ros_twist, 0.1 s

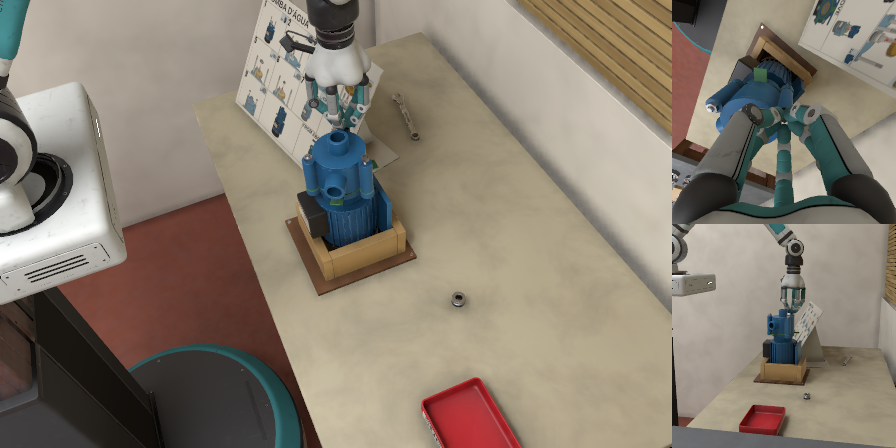R 548 104 283, -3 -6 -100, 95 -30 -1, 10, tips 0 -13 147, 12 -4 147, 8 10 147, -8 11 147, -13 -4 147. Base. Camera 305 -639 973, 17 60 -78, 93 -36 -8

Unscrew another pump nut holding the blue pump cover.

twist: {linear: {x: 0.000, y: 0.000, z: 0.000}, angular: {x: -0.07, y: -0.13, z: -1.97}}
gripper: {position: 0.009}
thumb: {thumb_x: 0.000, thumb_y: 0.000, thumb_z: 0.000}
index: {index_x: 0.000, index_y: 0.000, index_z: 0.000}
middle: {middle_x: 0.000, middle_y: 0.000, middle_z: 0.000}
ring: {ring_x: 0.000, ring_y: 0.000, ring_z: 0.000}
little: {little_x: 0.000, little_y: 0.000, little_z: 0.000}
cmd_vel: {linear: {x: 0.000, y: 0.000}, angular: {z: 0.00}}
